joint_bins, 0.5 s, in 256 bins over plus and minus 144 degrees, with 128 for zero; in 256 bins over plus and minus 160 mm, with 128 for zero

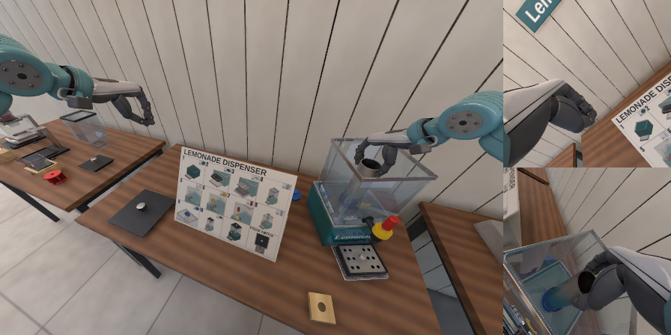R joints 88 59 -68 98 77 -69 15, 567 -288 287, 0 -1 -100, 92 40 0, 49, tips 16 15 125, 22 78 125, 4 79 125. L joints 88 72 -55 109 76 -64 22, 550 338 404, 30 -8 -95, -92 25 -31, 0, tips 13 -42 122, 22 -50 126, 4 -50 125. Torso joints 298. Base. Head 6 40. Camera 156 9 602, 76 9 -65, 11 -99 0

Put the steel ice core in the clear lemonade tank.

128 128 128 128 128 128 128 139 127 113 130 129 138 130 128 136 129 130 118 124 122 126 117 130 97 128 148 129 128 107 129 129 113 128 128 128 128 128 128 128
